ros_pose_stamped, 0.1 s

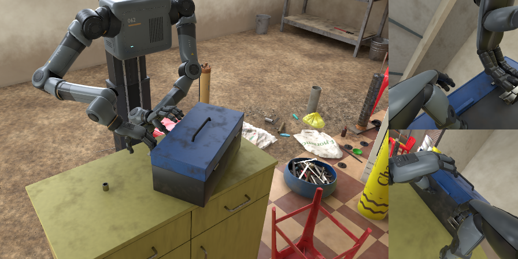R 492 -245 108, 13 15 -98, 67 71 20, 73, tips 17 2 123, 28 92 125, 6 92 125, -17 91 121. L 488 -100 152, 91 29 -29, -29 -6 -96, 79, tips 17 1 124, 28 -94 124, 6 -95 125, -17 -95 121. Camera 1427 -702 884, -67 50 -55, 59 81 2
right_pose: {position: {x: 0.4916, y: -0.2453, z: 0.1077}, orientation: {x: 0.366, y: 0.925, z: 0.093, w: 0.036}}
right_gripper: {position: 0.0730}
right_thumb: {thumb_x: 0.0169, thumb_y: 0.0022, thumb_z: 0.1233}
right_index: {index_x: 0.0277, index_y: 0.0917, index_z: 0.1250}
right_middle: {middle_x: 0.0056, middle_y: 0.0916, middle_z: 0.1246}
right_ring: {ring_x: -0.0166, ring_y: 0.0914, ring_z: 0.1211}
left_pose: {position: {x: 0.4885, y: -0.1001, z: 0.1524}, orientation: {x: -0.642, y: 0.482, z: -0.343, w: 0.487}}
left_gripper: {position: 0.0792}
left_thumb: {thumb_x: 0.0169, thumb_y: 0.0011, thumb_z: 0.1238}
left_index: {index_x: 0.0279, index_y: -0.0944, index_z: 0.1244}
left_middle: {middle_x: 0.0056, middle_y: -0.0949, middle_z: 0.1246}
left_ring: {ring_x: -0.0169, ring_y: -0.0948, ring_z: 0.1210}

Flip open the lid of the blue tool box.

right_pose: {position: {x: 0.4899, y: -0.2463, z: 0.0946}, orientation: {x: 0.366, y: 0.925, z: 0.092, w: 0.036}}
right_gripper: {position: 0.0728}
right_thumb: {thumb_x: 0.0170, thumb_y: 0.0022, thumb_z: 0.1233}
right_index: {index_x: 0.0273, index_y: 0.0914, index_z: 0.1251}
right_middle: {middle_x: 0.0056, middle_y: 0.0918, middle_z: 0.1246}
right_ring: {ring_x: -0.0170, ring_y: 0.0912, ring_z: 0.1211}
left_pose: {position: {x: 0.4978, y: -0.0918, z: 0.1543}, orientation: {x: -0.641, y: 0.483, z: -0.343, w: 0.487}}
left_gripper: {position: 0.0794}
left_thumb: {thumb_x: 0.0170, thumb_y: 0.0015, thumb_z: 0.1236}
left_index: {index_x: 0.0276, index_y: -0.0945, index_z: 0.1244}
left_middle: {middle_x: 0.0056, middle_y: -0.0952, middle_z: 0.1246}
left_ring: {ring_x: -0.0170, ring_y: -0.0946, ring_z: 0.1210}
